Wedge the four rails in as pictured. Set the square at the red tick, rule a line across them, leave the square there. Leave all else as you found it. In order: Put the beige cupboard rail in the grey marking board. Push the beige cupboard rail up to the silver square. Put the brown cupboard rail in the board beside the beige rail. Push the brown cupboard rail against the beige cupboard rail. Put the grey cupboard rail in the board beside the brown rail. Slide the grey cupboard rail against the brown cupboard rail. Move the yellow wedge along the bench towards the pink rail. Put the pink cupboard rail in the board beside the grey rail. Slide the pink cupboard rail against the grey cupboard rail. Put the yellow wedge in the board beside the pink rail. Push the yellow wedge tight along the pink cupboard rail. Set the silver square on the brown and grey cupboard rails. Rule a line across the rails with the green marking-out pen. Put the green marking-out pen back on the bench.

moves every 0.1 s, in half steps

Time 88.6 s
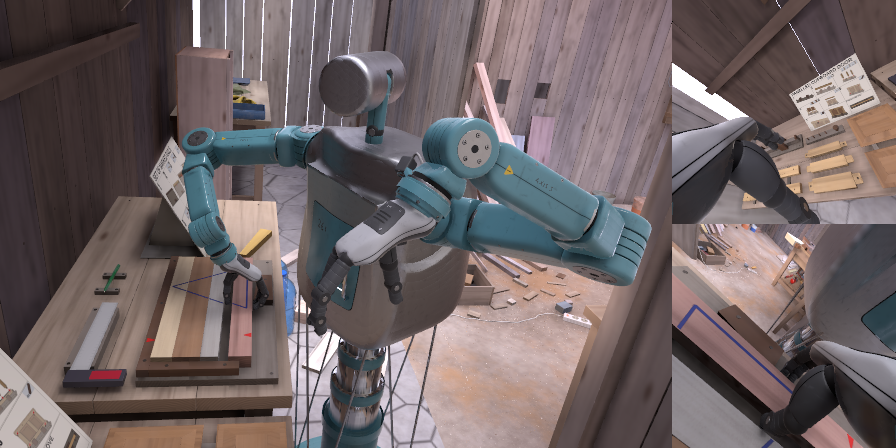C524 R460686532487599499598514512055t515512625i521581625m504582625e424605587 L517587382500600500584500554096t515512623i521394624m504394625e601571408

R509490504496500536500
R504490503495500534500
R495494498496500522500
R482498496499500512500
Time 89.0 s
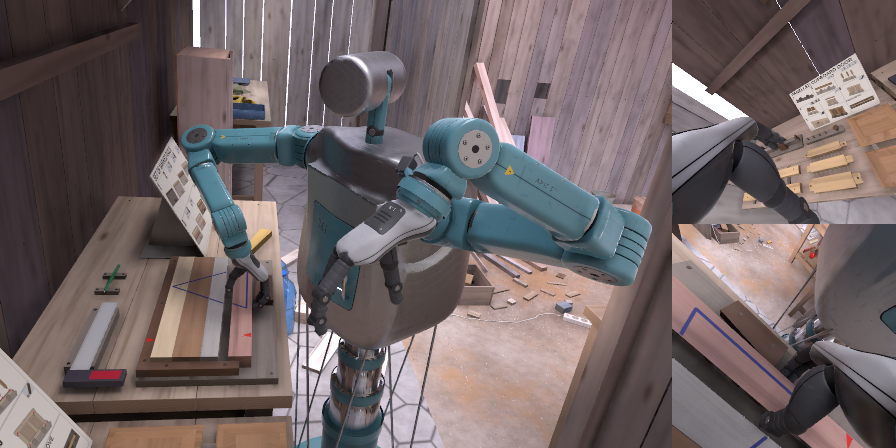C524 R459684532467594496594534511056t515512625i521582625m504582625e423603586 L517587382500600500584500554096t515512623i521394624m504394625e601571408

R474498493
R469500494499500503500
R474500493i501498500m500498500e498488501
R482500496
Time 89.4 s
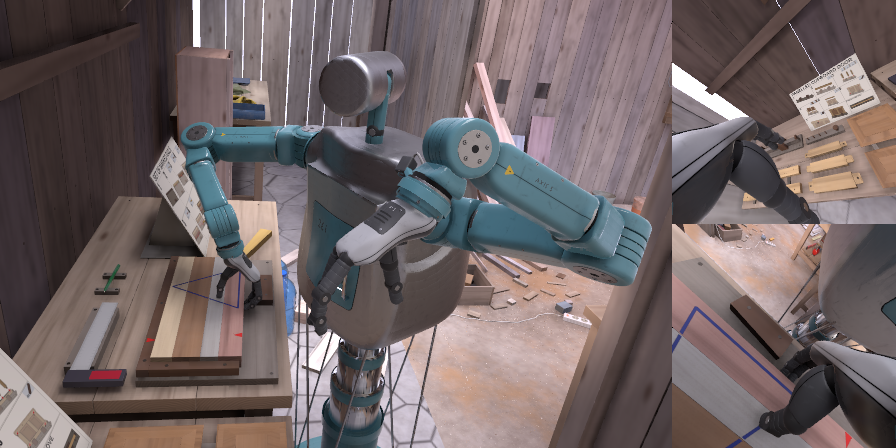C524 R454683531465594496593535511057t515512625i521584625m504584626e423602586 L517587382500600500584500554096t515512623i521394624m504394625e601571408

Rm501497500
R493502499i500496500m501495499
Ri500495500
R493502499m500494499
Ri500494500
R496500500m500493499
R500496500500500500500i499493500
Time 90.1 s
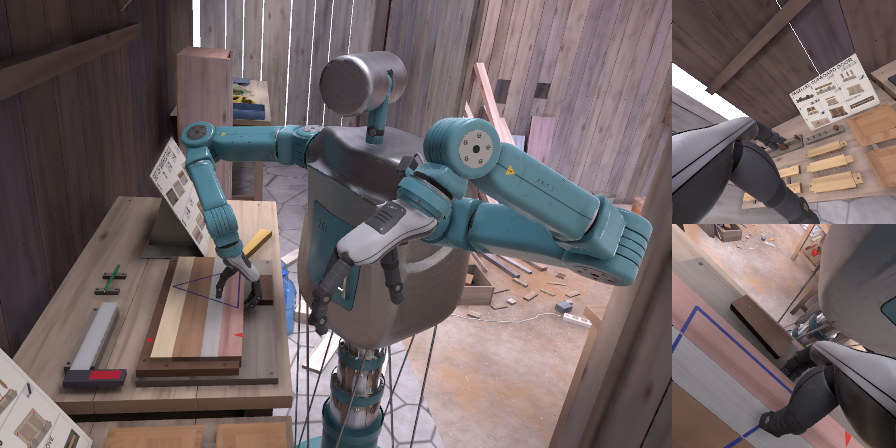C524 R454683531466594496593535511057t515512625i522584625m504584625e423601586 L517587382500600500584500554096t515512623i521394624m504394625e601571408

R503482501500500496500m500492499
R504466503502500490500i499493499
R507456514502502487500
R509452529503504485500i500498500m499499500
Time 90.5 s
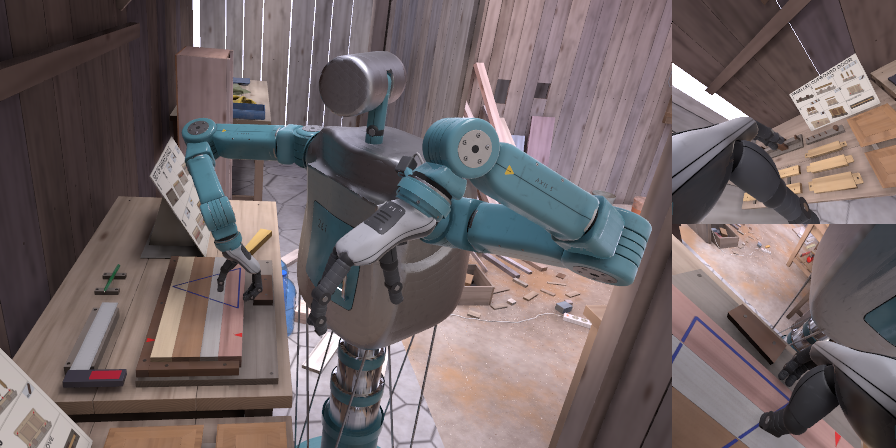C524 R455677532471596497595529511050t515512625i521577625m504577625e424599589 L517587382500600500584500554096t515512623i521394624m504394625e601571408

R508458554505506484500i500503501m500504501
R505468579503508485500i501505501m500505501
R503484600503510489500
R503498616505512493500m500502500
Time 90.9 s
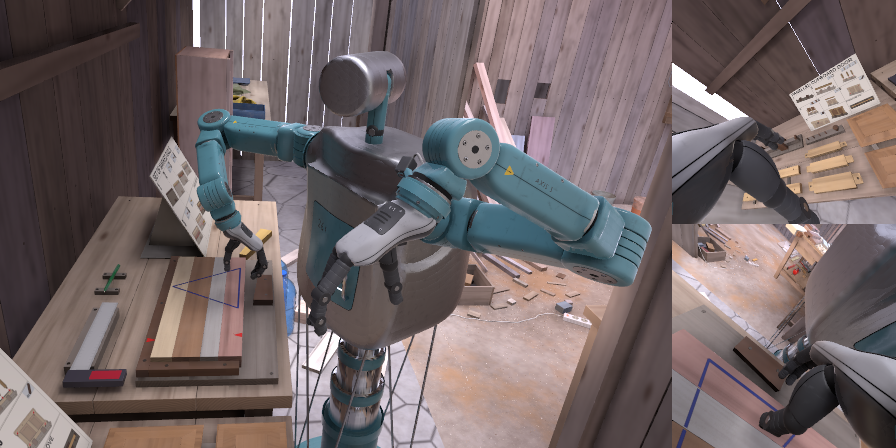C524 R457670548481598500598519506054t516512625i521581626m504581625e432596609 L517587382500600500584500554096t515512623i521394624m504394625e601571408

R504504622507512492500
R505504624507512492500
R505504624505512493500
R503504625506512494500
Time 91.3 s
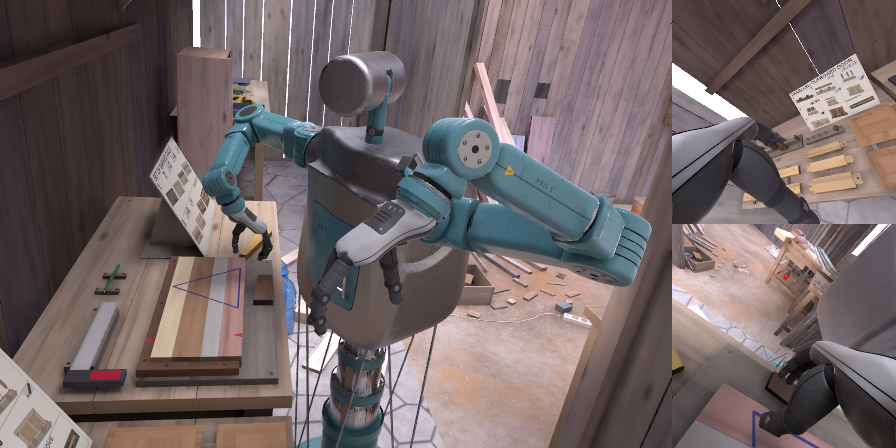C524 R458671575487599505599513497054t516512625i522581626m504582625e455595633 L517587382500600500584500554096t515512623i521394624m504394625e601571408

R503504625506512494500e625496565
R503504625505512493500e617494547
R503504625505512493500e602492530
R502504628507510492500e585486520
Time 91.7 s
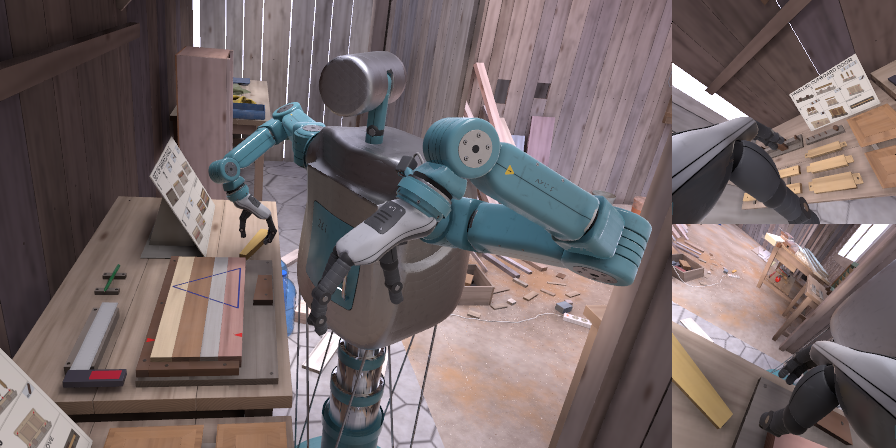C524 R459672602493599508599508489054t516512625i522581626m504582625e480594644 L517586382500600500584500554096t515512623i521394624m504394625e601571408

R502506628508510494500e566490510
R501506626506512494500
R501506626505512493500
R501508622505510493500
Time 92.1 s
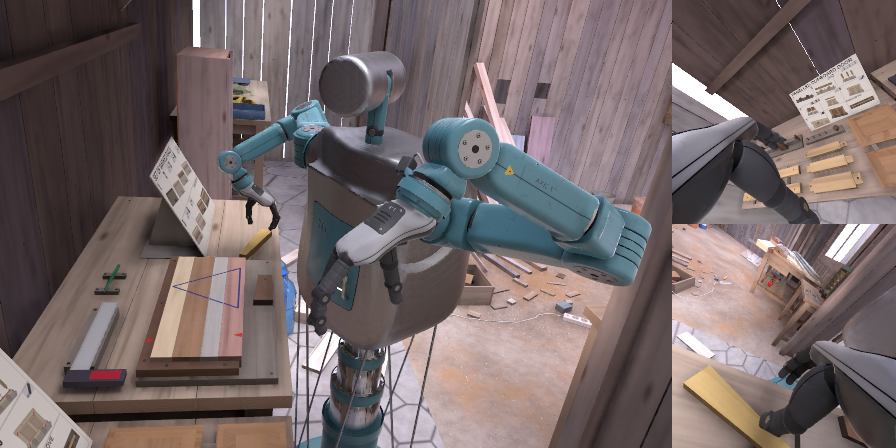C524 R460673629499599511598503480054t516512625i522581626m504582625e492591646 L517586382500600500584500554096t515512623i521394624m504394625e601571408

R499516605506508494500e500502500
R499526584504508495500e496510500
R498532560
R499532537504502498500
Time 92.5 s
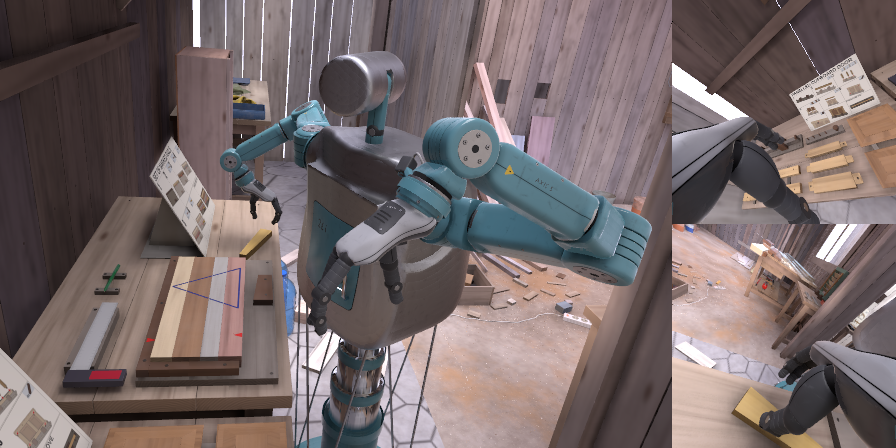C524 R460678647503599512597500475054t516512625i522581626m504582625e491592646 L517586382500600500584500554096t515512623i521394624m504394625e601571408

R498526517
R497518504
R500510500
hold
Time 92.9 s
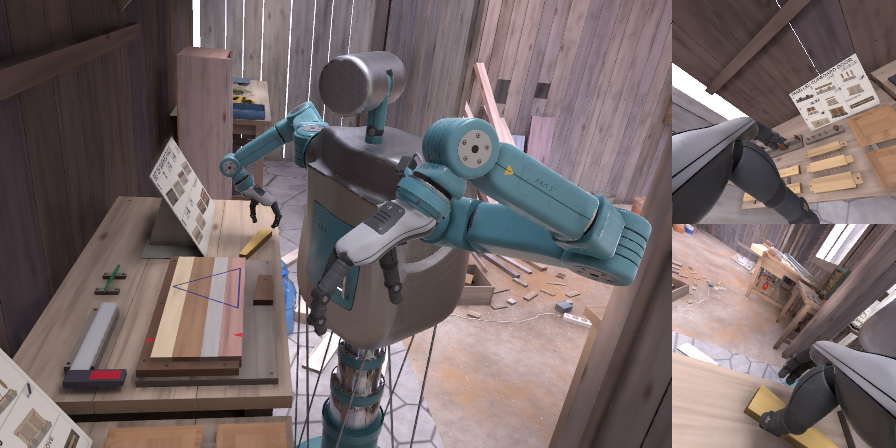C524 R460682649504599514597500474054t516512625i522581626m504582625e489593645 L517587382500600500584500554096t515512623i521394624m504394625e601571408

R500500500
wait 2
R500506500
R500514500
R497526499
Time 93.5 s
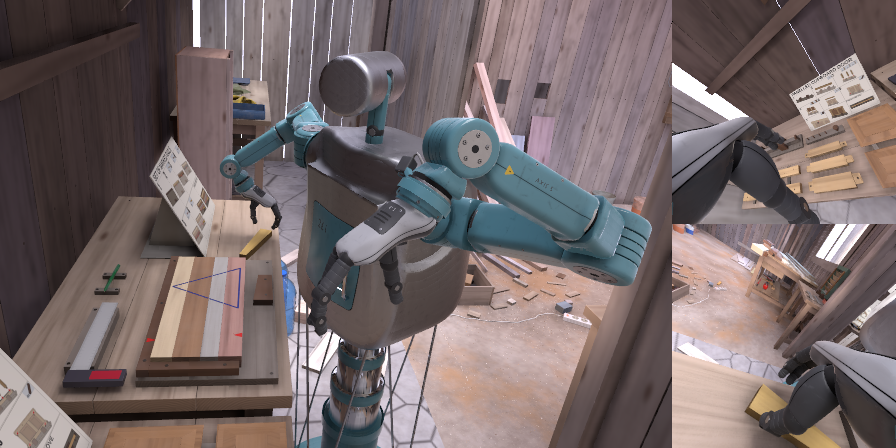C524 R460683649504599514597500474054t516512625i522581626m504582625e488594645 L517587382500600500584500554096t515512623i521394624m504394625e601571408

R497534499
R500538500
R500536500t500503500i500497500m500497500
R500526500t500509500i500492500m500491500
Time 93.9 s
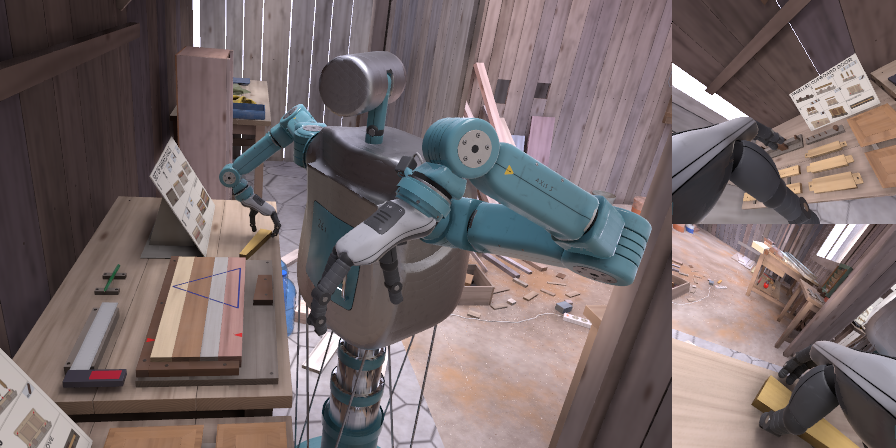C524 R460691649504599514597500474054t516512625i522581626m504581625e483596644 L517587382500600500584500554096t515512623i521394624m504394625e601571408

R500516500t500512500i500488500m500488500
Rt499512500i500488500m500488500
Rt499504500i500493500m500495500
Rt500506499i499494499m500498499
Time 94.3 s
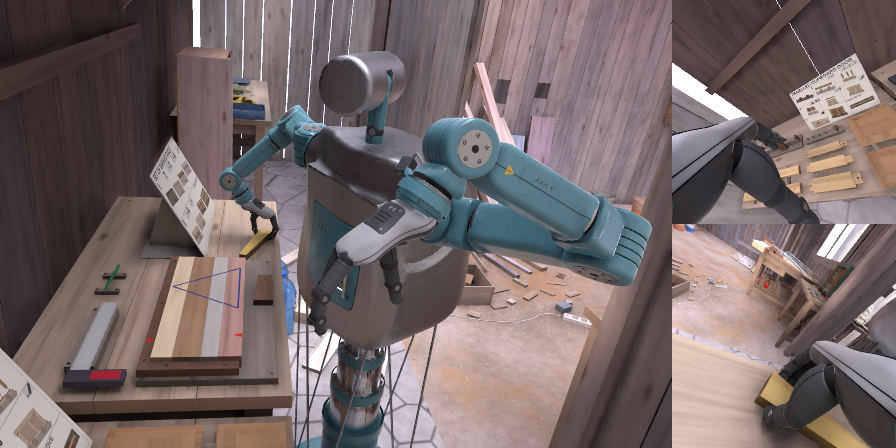C524 R460693649504599514597500474036t515520625i522571626m504571626e482597644 L517587382500600500584500554096t515512623i521394624m504394625e601571408

Rt502520494i499487496m500495497
Rt503534489i499479493m500490496
Rt504537487i499476492m500489496
R500498500t504537486i499475491m500487496
R500492500
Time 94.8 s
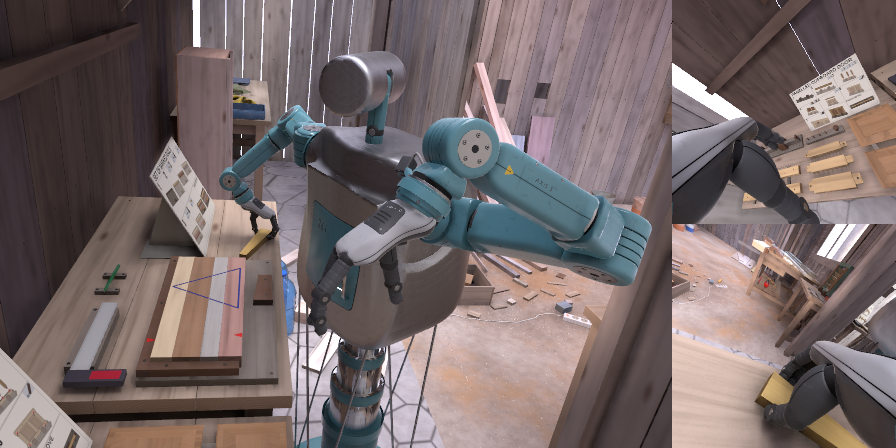C524 R460693649504599514597500474033t515522624i521570626m504570625e482597644 L517587382500600500584500554096t515512623i521394624m504394625e601571408

R500484500
R500468500t504536487e522494504
R500454500t503534488i499476492m501488496e530488505
R500440496t503533489i499477493e530482505
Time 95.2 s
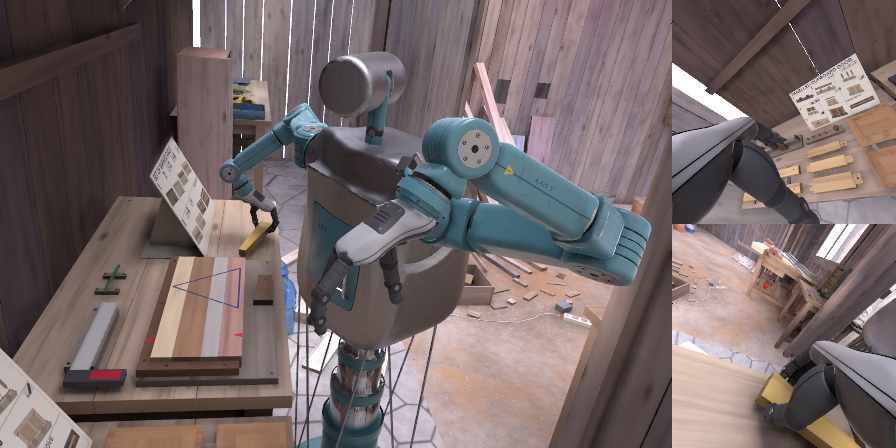C524 R460685649504599514597500474033t516522624i521570626m504570625e486595645 L517587382500600500584500554096t515512623i521394624m504394625e601571408

R500434487500496500500t503531489i499478493m501489496e531478504
R500442470500494500500t502530491i500479494m500490497
R499456451500490500500t502529491i500480494
R497474429499486498500t502528491
